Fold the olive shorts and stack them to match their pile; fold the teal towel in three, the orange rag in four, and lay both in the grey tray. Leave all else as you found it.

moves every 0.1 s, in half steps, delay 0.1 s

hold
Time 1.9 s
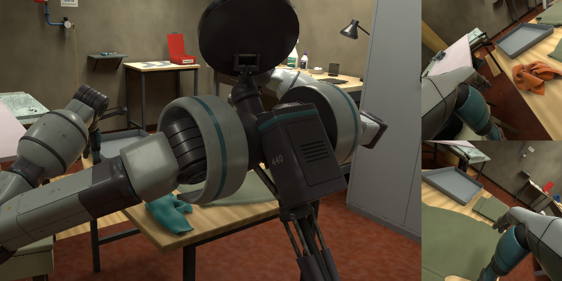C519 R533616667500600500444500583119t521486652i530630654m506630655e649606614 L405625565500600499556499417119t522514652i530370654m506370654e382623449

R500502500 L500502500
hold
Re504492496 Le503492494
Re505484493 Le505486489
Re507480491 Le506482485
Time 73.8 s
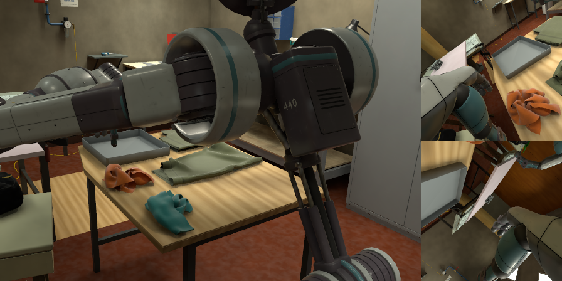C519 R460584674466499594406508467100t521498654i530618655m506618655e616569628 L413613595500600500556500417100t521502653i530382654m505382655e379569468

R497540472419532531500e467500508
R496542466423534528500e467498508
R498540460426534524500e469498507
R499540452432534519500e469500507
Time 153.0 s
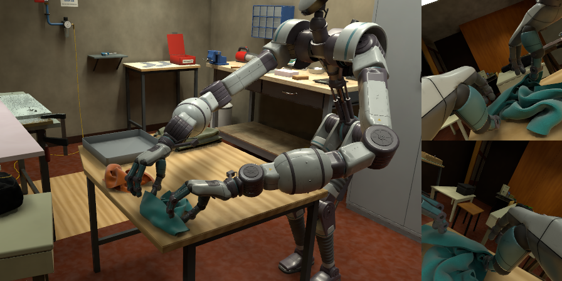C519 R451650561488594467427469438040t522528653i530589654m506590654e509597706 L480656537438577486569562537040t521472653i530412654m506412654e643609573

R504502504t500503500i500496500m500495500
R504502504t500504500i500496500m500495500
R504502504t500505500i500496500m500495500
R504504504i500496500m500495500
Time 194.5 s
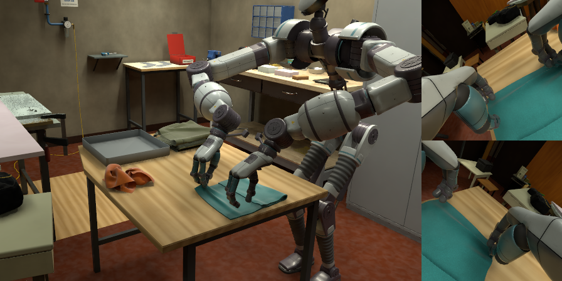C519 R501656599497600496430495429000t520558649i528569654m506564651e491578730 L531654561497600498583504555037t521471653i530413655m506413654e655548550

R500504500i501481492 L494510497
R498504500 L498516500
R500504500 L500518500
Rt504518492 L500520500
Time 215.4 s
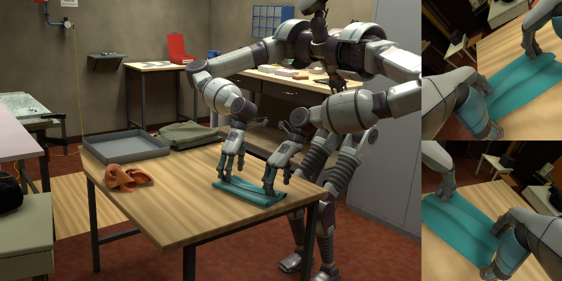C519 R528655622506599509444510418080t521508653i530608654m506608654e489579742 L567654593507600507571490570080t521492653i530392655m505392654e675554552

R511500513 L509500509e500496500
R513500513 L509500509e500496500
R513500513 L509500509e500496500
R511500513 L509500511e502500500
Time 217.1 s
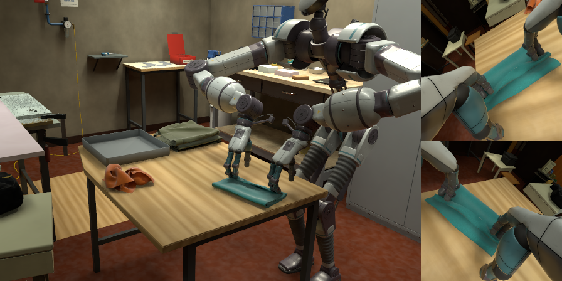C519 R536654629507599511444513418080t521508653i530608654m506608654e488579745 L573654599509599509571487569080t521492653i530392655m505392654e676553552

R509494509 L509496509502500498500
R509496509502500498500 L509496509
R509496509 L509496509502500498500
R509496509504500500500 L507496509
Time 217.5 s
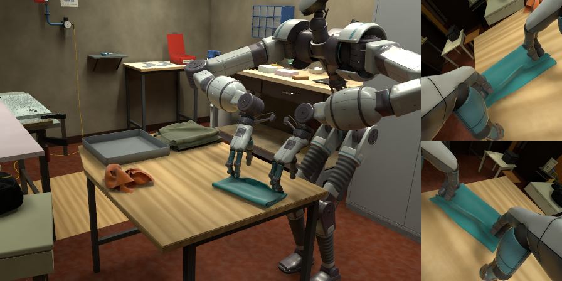C519 R537654631509599512444515419080t521508653i530608654m506608654e488579746 L575653601510599510571485569080t521492653i530392655m505392654e677553552

R509494509504500500500 L507494509502500498500
R509494509 L509494509502500498500
R509494509502500498500 L509494507502500498500
L505496506
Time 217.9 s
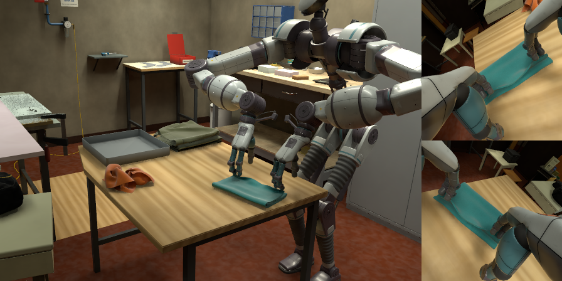C519 R539652634509599514444517419080t521508653i530608654m506608654e488579746 L577652603512599512570483569080t521492653i530392655m505392654e678553552

hold
hold
R500500500
R500500502
R505498508 L505498506
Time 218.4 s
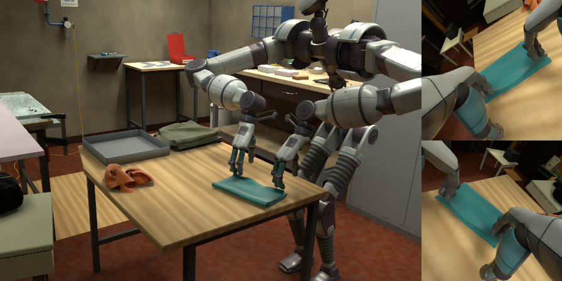C519 R540652634510598514444517419080t521508653i530608654m506608654e488579746 L577651603512599512570483569080t521492653i530392655m505392654e678552552

R511496511 L509496511
R513494513 L511494511
R511490511e498492502 L509490507
R507484507e496486500 L507484505
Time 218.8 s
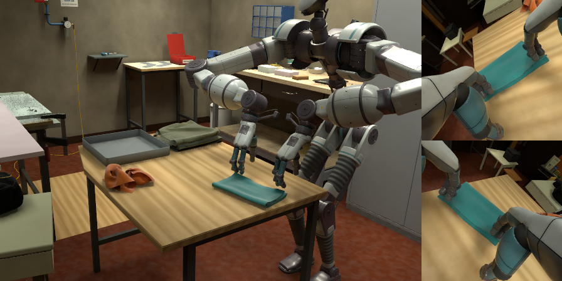C519 R542651636510598514444517419080t521508653i530608654m506608654e488579747 L578650605512599512570483569080t521492653i530392655m505392654e679553552

R505478506 L505478506
R504474504 L502474504
R502468502 L500470502
R500468502500502500500 L500470500500502500500
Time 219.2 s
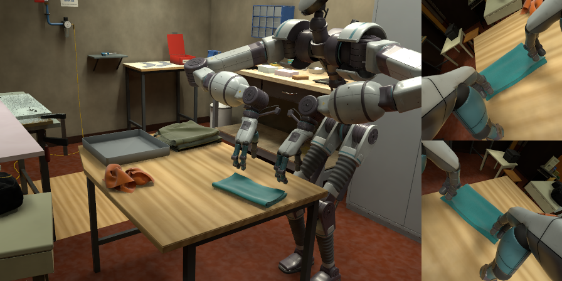C519 R543647637510599514444517419080t521508653i530608654m506608654e487576747 L580646606512599512570483569080t521492653i530392655m505392654e681551552

R498470502498504502500 L500470498498504502500e510482501
R496468500498506502500 L497470494
R492466499498506502500e494478499 L495470492498502502500
R488464497498504502500 L493470489498502502500
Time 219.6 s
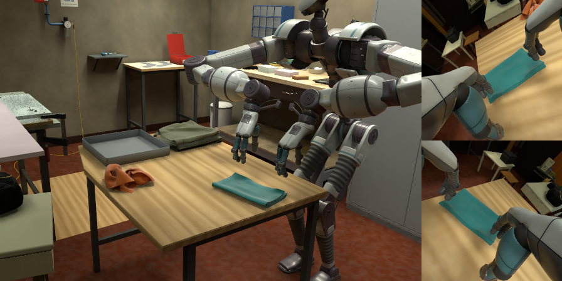C519 R542640637509599513442516420080t521508653i530608654m506608654e487574747 L579640605511599511572484568080t521492653i530392655m505392654e683548553

R486466498498504502500 L491472489498504502500
R492480499 L493482493
hold
hold
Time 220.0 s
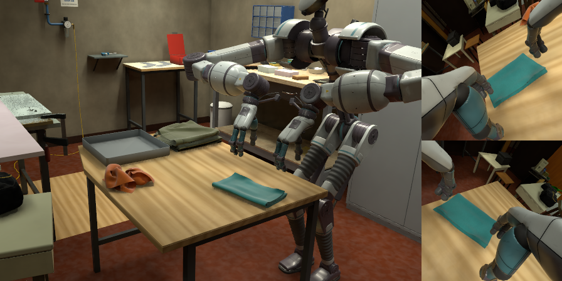C519 R540634637508599511439514422080t521508653i530608654m506608654e486570748 L578634603510599510573486567080t521492653i530392655m505392654e685546553

hold
B500498500
B500494500
B500487500
B500480500
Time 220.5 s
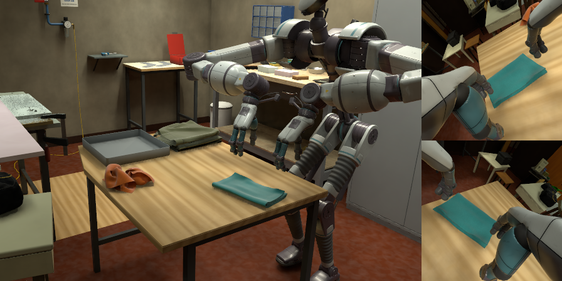C519 R540634637508599512439514422080t521508653i530608654m506608654e485570748 L577634604510599510573486567080t521492653i530392655m505392654e685546554

B501474500
B501469500
B501466500
R498500500 B501465500
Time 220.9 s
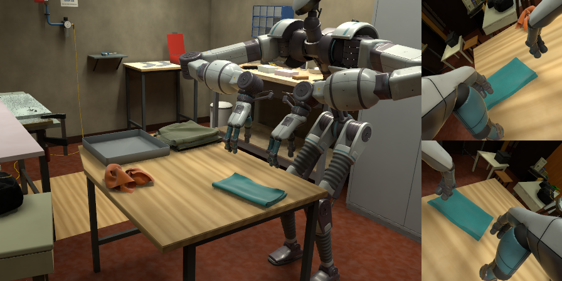C519 R534634646508599511439514422080t521508653i530608654m506608654e479570757 L572634612510599510573486567080t521492653i530392655m505392654e679546562

B501466500
B500467500
B500470500
B501475500
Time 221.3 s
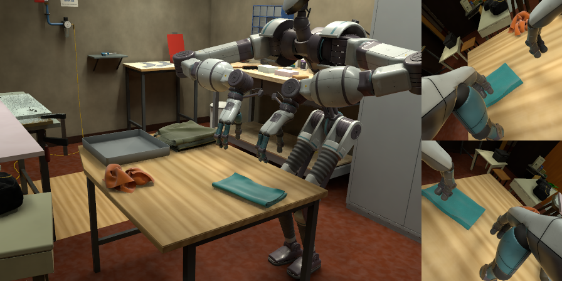C519 R525634658508599511439514422080t521508653i530608654m506608654e471570769 L563634625510599510573486567080t521492653i530392655m505392654e671546574

B501481500
B500487500
hold
hold
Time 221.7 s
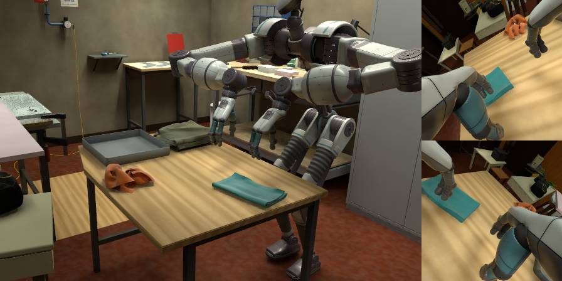C519 R520634666508599511440514422080t521508653i530608654m506608654e466570776 L558634632510599509573486567080t521492653i530392655m505392654e665546581

hold
hold
hold
hold
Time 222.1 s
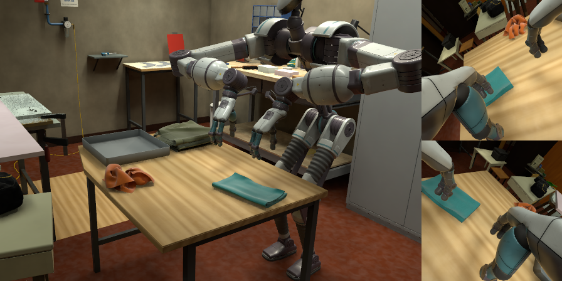C519 R521634665508599511440514422080t521508653i530608654m506608654e466570776 L558634632510599510573486567080t521492653i530392655m505392654e666546581

hold
hold
hold
R492498505498502498500t500504500i499496500m500497500 L485498494t500496500i500503500m501503500
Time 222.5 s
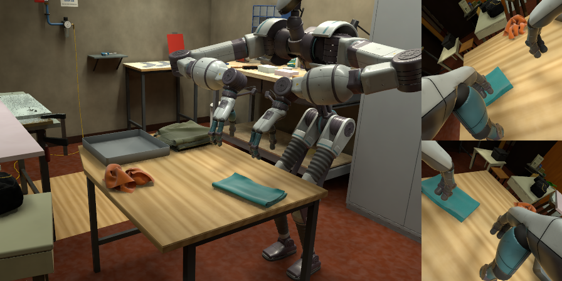C519 R520634666508599511439514422080t521508653i530608654m506608654e466570776 L558634632510599510573486567080t521492653i530392655m505392654e666546582

R485494512496502496500t500508500i499493500m500494500 L470496487t500492500i500507500m501506500
R479492514493502495500t500511500i500490500m500491500 L460496482498502502500t500489500i500509500m500509500
R479492514493504495500t500511500i500489500m500490500 L456496481t500489500i500510500m500510500
R480492516493504495500t500510500i500489500m500489500 L453496479t500490500i500511500m500511500
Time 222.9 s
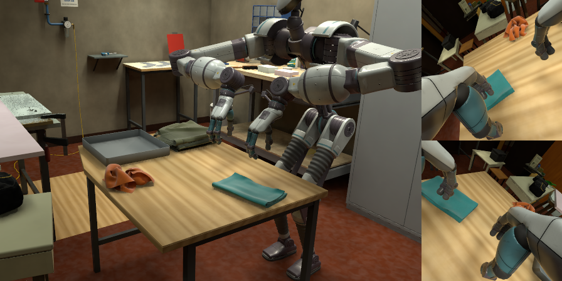C519 R518633667510599508439513422066t521515653i530601654m506602654e465570781 L553634630510599509574487566066t521485653i530398655m506398654e662546581

R478492516493504495500t500509500i500495500m500489500 L451496479498502502500t500491500i500511500m500511500e459492494
R476490517491504493500t500502500i500495500m500495500 L449496477t500492500i500505500m500505500
R474490517491504493500t500502500i500496500m500497500 L445496478498502502500t500498500i500505500m500505500
R474490519491504493500t500498500i500501500 L443496478498502502500t500498500
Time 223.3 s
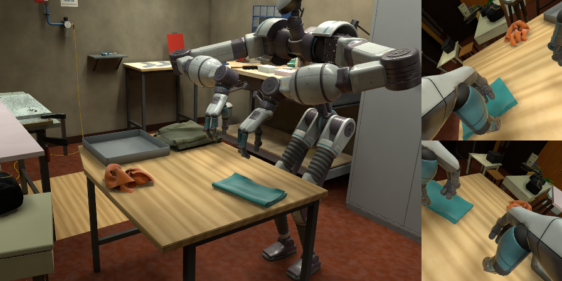C519 R513631670515599503437512423045t521526653i530591654m506590654e465570791 L543633625509599508575488566042t521473653i530411655m506410654e654545580

R474490519491504493500t500506499i500497499m500496499e502492554 L441496476498502502500m500501500
R472490519489506491500t500500501i500499500m500499500e504492556 L439496474498502502500t501489498i499507498m500503499e452494499
R472492519489506491500t500501500i500500501 L435498475498502502500t500498500i499500500m500501500e449492497
R472492519489506491500t501508499i500495500m500498500 L431498475496502504500t500496500i500503500m500502500e448496500
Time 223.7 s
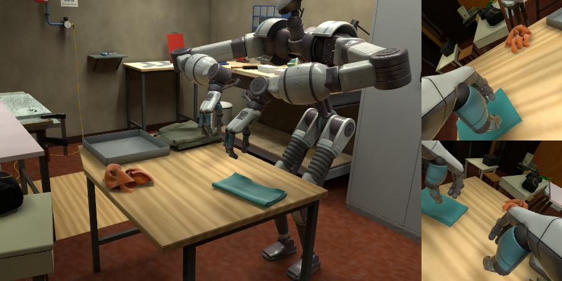C519 R508629674520598496435510425039t521528653i530588654m506587654e466569803 L530632620508599507576489564035t522469653i530415654m506413654e644544579

R472492517489504491500t500501500i500499500m500501500 L431498473t499504501i500497501m500500501e448500502
R472490517489504491500m500501500 L431498473498502502500e448498502
R472492517489506491500 L429500475498502502500e448498502
R474494517489506491500 L427500476496502504500e448500504
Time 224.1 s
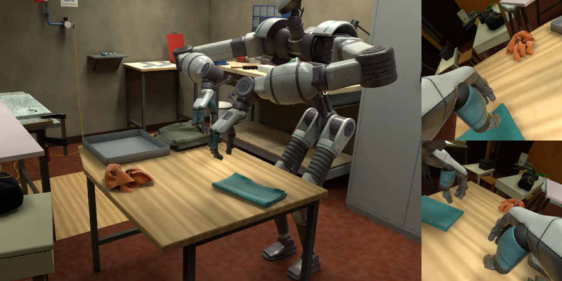C519 R502626677526596487433508426038t522529653i530587654m506588654e468568814 L515632615507600506577491564034t521469653i530415654m506414655e633543579

R473492513489506491500 L427498474496502504500e448500506
R473494513487504491500 L427500474496502504500e445502508
R475496515487504491500 L425500476e447502508
R475494515487504491500 L423500476498504504500e445502510
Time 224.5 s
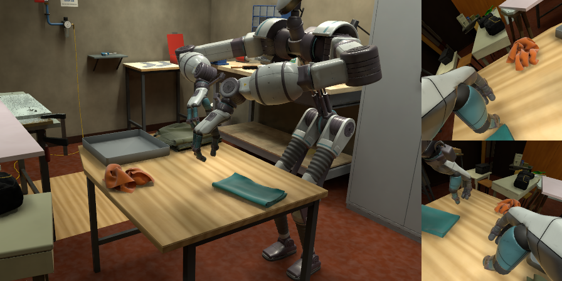C519 R497625680531593478431506428040t521528653i530588654m506588654e471567824 L500632609505600504578493562035t521470653i529414655m506414655e621543580

R475494515487504491500 L423502476
R475494513487504489500 L423506476496502502500
R475494511487504489500 L421508476496502502500
R477496511487504491500 L421510476496504504500e440508519
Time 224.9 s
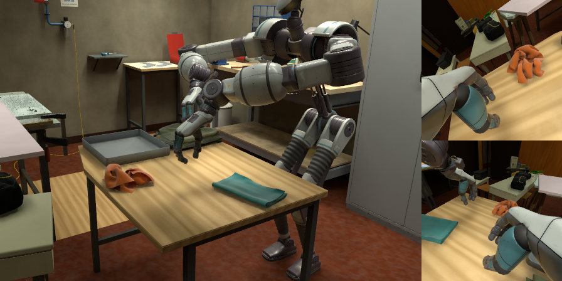C519 R492623683536588469429504430040t521528653i530588654m506588654e474567833 L483632604504600503579495561035t521470653i529414655m506414655e608545583

R479498510487504491500 L421512478e436508523
R479498512489506491500 L423514480498502504500e436512525
R479496510489504491500 L426518482498502504500e442516524
R481498510489504491500 L430522483e442520526
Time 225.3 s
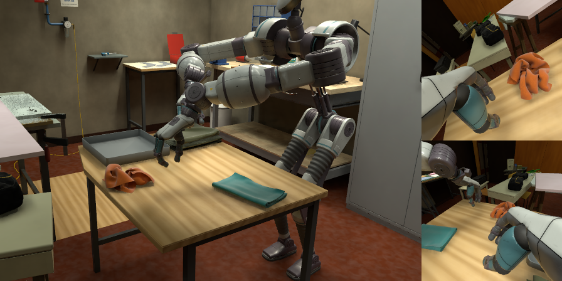C519 R487622684540582460427503432040t521528653i530588654m506588654e477566840 L466635600503600502581496559035t521470653i529414655m506414655e595546588

R481496508487504493500 L432520483496502502500e445520528
R483496506489504493500 L436518487496504502500e445518530
R485500508489504493500 L443524490e451520529
R485498506489504493500 L445520492498502504500e453520529
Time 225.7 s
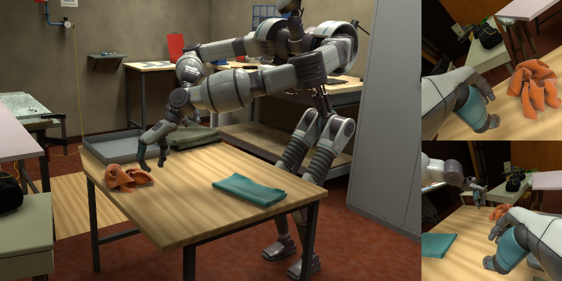C519 R484622686544576453425502433040t521528653i530588654m506588654e479566844 L452639597502600501582497558035t521470653i529414655m506414655e582551594

R487500505491502493500 L451524493498502504500e459522527
R486498503491502493500 L455522495
R488500503491504493500 L461526496
R488498503491504495500 L464528498498500502500
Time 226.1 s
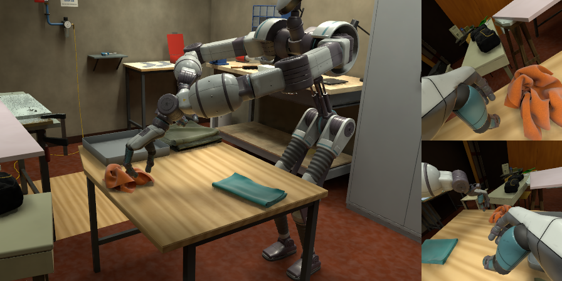C519 R481621687547571447424501435040t521528653i530588654m506588654e481567847 L441644595501600501583499556035t521470653i529414655m506414655e573555600

R490500503491502495500 L468534499
R492502503493502495500 L472536501
R494502501496502496500 L476532503
R496500500496502498500 L486520501
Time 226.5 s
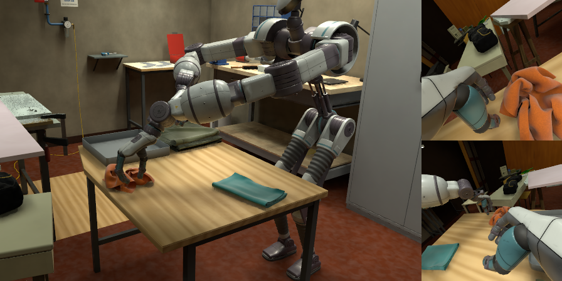C519 R479621687548566442423500436040t521528653i530588654m506588654e482567849 L434650595501600501583499556035t521470653i529414655m506414655e565560607

hold
hold
L500500502
hold
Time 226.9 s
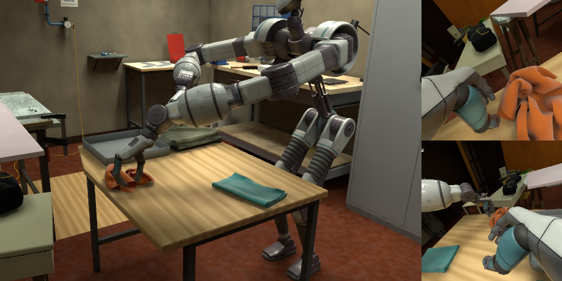C519 R478621687548564440422500437040t521528653i530588654m506588654e483567849 L432653595500600500583500556035t521470653i529414655m506414655e564562609

hold
hold
L500500500
R500500500
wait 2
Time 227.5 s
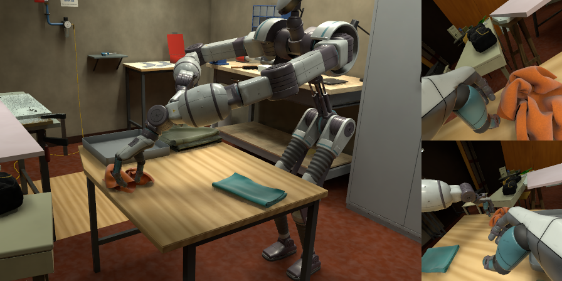C519 R478621687548564440422500437040t521528653i530588654m506588654e483567849 L432653595500600500583500556035t521470653i529414655m506414655e564562609

L498506500
L498512500
L498516502
L500516502e494502505
L498516502
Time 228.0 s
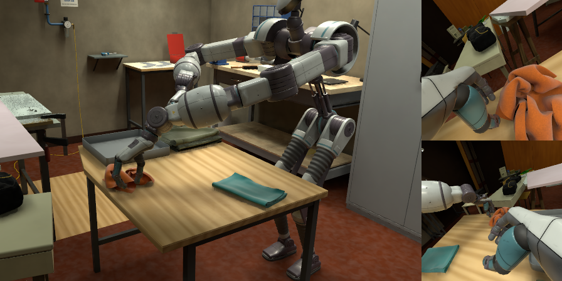C519 R478621687548564440422500437040t521528653i530588654m506588654e483567849 L431655596500600500583500556035t521470653i529414655m506414655e563564609

L496514502
L497516506
L495514509
L493512509
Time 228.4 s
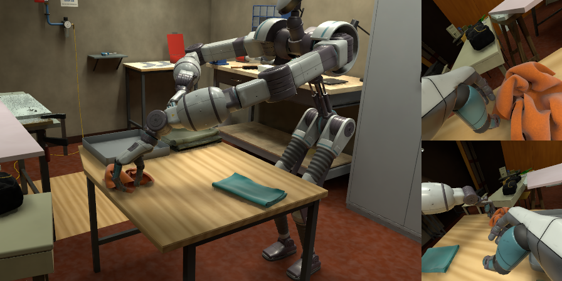C519 R478621687548564440422500437040t521528653i530588654m506588654e483567849 L431658596500600500583500556035t521470653i529414655m506414655e562565611

L493510509
L495510507
L498510502
L500506500
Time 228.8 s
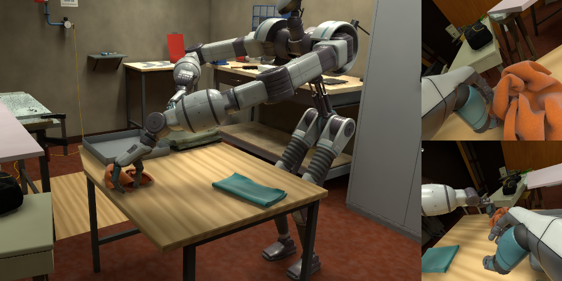C519 R478621687548564440422500437040t521528653i530588654m506588654e483567849 L429661598500600500583500556035t521470653i529414655m506414655e560567613

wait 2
L500504500
L500506500t500498500i500502500m500502500
Lt500496499m500502499
L502506498t501488498i500507499m500504499
L502506496t502478495i500513497m500507498
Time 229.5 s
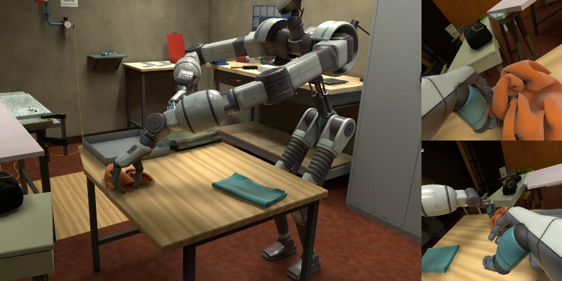C519 R478621687548564440422500437040t521528653i530588654m506588654e483567849 L429661598500600501583500556033t521469653i529416655m506415655e560567613

Lt503471491i500518494m500510497
L502504498t502477492i500516495m500509497
L502500498t502486495i500510497m500507498
Li500509498m500505499
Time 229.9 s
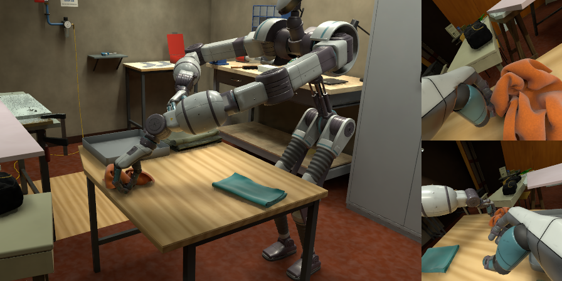C519 R478621687548564440422500437040t521528653i530588654m506588654e483567849 L430662598500600500583500556000t523444647i530430651m506425651e560567613

L502500498t502490496i500510497m500504500
Lt502488496i499512496m500504500
L502502498t502487495i499513496m500504500
L502500498t502487495i499514495m500504499
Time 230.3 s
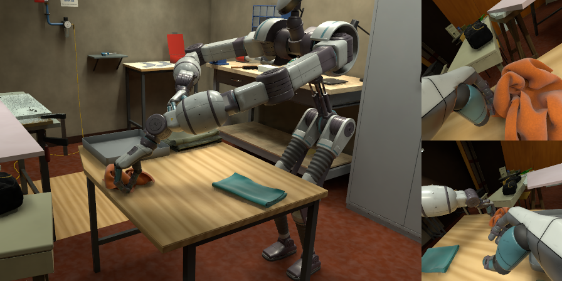C519 R478621687548564440422500437040t521528653i530588654m506588654e483567849 L430662597500600500583500556000t522443647i530431652m506431651e560567613

Lt503485494i500515494m500504499
L502502498i500515494m500504499
Lt500512505i500495502m500495504
Lt500509505i500499502m500498504
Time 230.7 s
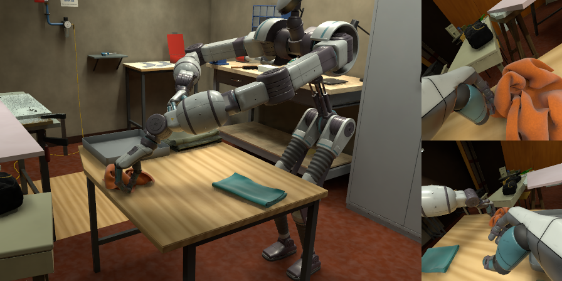C519 R478621687548564440422500437040t521528653i530588654m506588654e483567849 L430662597500600500583500556000t522442648i530431653m506434651e561567612

L500502498t500506504m500500502
L500504498t500500502i500502501m500504501
Lt499498501i500504500m500505500
Lt499497500i500505500m500505500
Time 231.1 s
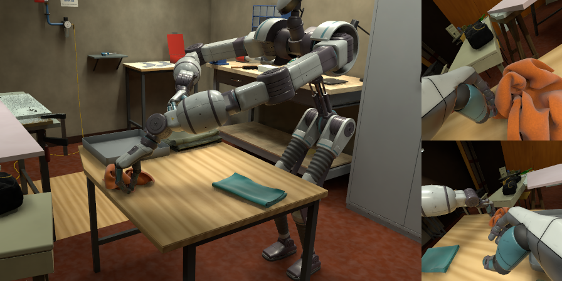C519 R478621687548564440422500437040t521528653i530588654m506588654e483567849 L430661597500600500583500556000t522450653i530430655m506433654e561567612

Lt499495500i500505500m500505500
Li500506500
Lt500496499i500506499m500502499
Lt501483494i499513495m501506497
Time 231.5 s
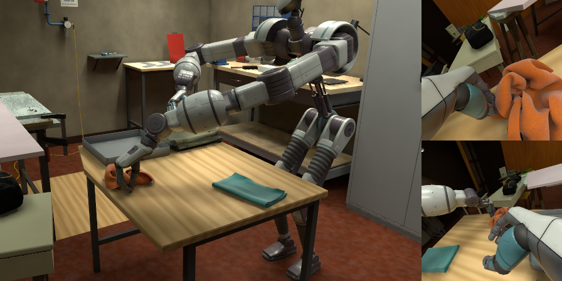C519 R478621687548564440422500437040t521528653i530588654m506588654e483567849 L430661597500600500583500556000t522448654i530434656m506438655e561567612

Lt503472488i498520491m501509495
Lt504466484i498523489m501511494
hold
hold
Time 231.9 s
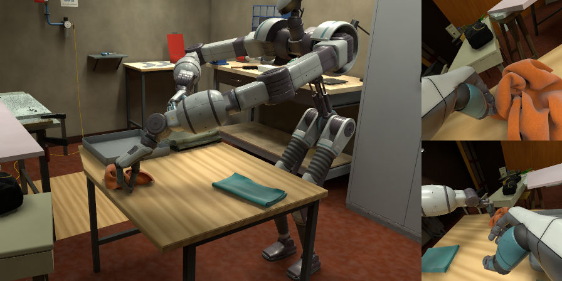C519 R478621687548564440422500437040t521528653i530588654m506588654e483567849 L430661597500600500583500556000t520447653i527435655m506440654e561567612

hold
hold
hold
L506506497
L511506493
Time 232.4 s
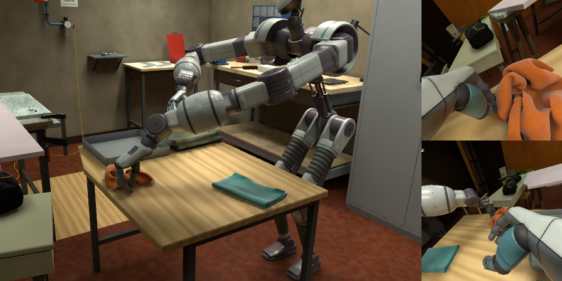C519 R478621687548564440422500437040t521528653i530588654m506588654e483567849 L430661596500600500583500556000t521445653i531435655m506441654e561567612

L517506488
L521506486
L524506481e518492482
L524504481
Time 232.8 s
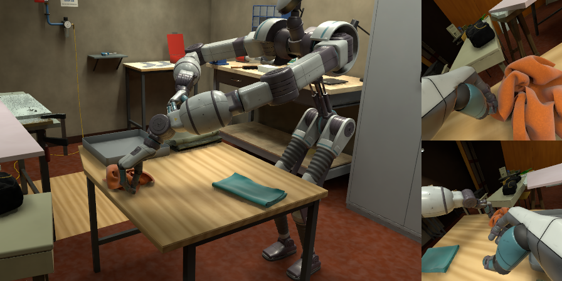C519 R478621687548564440422500437040t521528653i530588654m506588654e483567849 L434661594500600500583500556000t521445653i531435655m506441654e564567610

L524504481
L524504481
L522504482
L522504484
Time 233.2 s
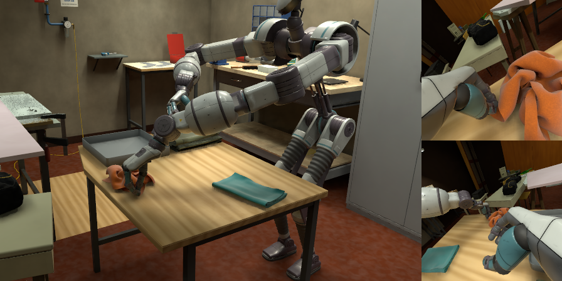C519 R478621687548564440422500437040t521528653i530588654m506588654e483567849 L439661591500600500583500556000t521445653i531435655m506441654e568565606

L519504486
L515504488
L509504493
L504504496
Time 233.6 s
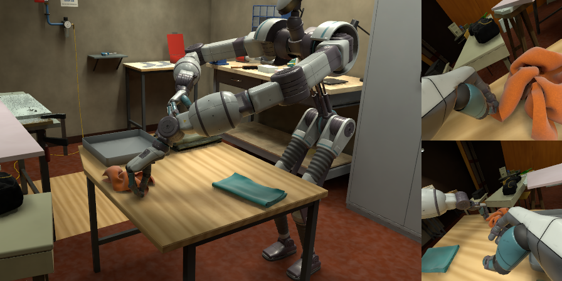C519 R478621687548564440422500437040t521528653i530588654m506588654e483567849 L442661588500600500583500556000t521445653i531435655m506441654e572565603

hold
hold
hold
L502496498
L502488496
